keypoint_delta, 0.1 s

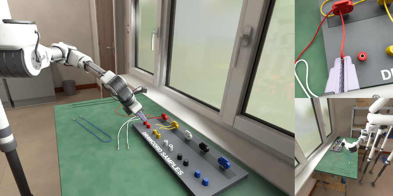R -8 395 725, 49 82 28, 48 1 -88, 4. Base. Camera 452, 1 37 93, 100 -3 0

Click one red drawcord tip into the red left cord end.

R501509501500502494496502502
